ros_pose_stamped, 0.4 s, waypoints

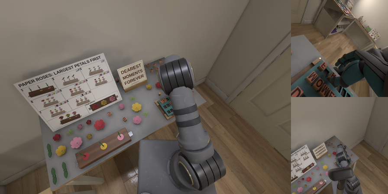R 415 -52 71, 0 -2 -100, -81 -59 1, 30, tips 12 18 105, 20 61 106, 6 61 105. Base. Head 1 57. Camera 10 160 737, 54 1 -84, 1 -100 0
pose: {position: {x: 0.4146, y: -0.0517, z: 0.0706}, orientation: {x: 0.891, y: -0.454, z: 0.005, w: 0.009}}
gripper: {position: 0.0301}
thumb: {thumb_x: 0.0125, thumb_y: 0.0181, thumb_z: 0.1045}
index: {index_x: 0.0204, index_y: 0.0607, index_z: 0.1058}
middle: {middle_x: 0.0055, middle_y: 0.0609, middle_z: 0.1053}
base: {forward: 0.0000, left: 0.0000, turn_left: 0.000}
head: {pan: 0.014, tilt: 0.999}

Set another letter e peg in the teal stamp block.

pose: {position: {x: 0.4456, y: -0.0810, z: 0.0694}, orientation: {x: 0.985, y: -0.174, z: 0.005, w: 0.005}}
gripper: {position: 0.0311}
thumb: {thumb_x: 0.0126, thumb_y: 0.0173, thumb_z: 0.1046}
index: {index_x: 0.0204, index_y: 0.0612, index_z: 0.1058}
middle: {middle_x: 0.0055, middle_y: 0.0615, middle_z: 0.1053}
head: {pan: 0.014, tilt: 0.996}
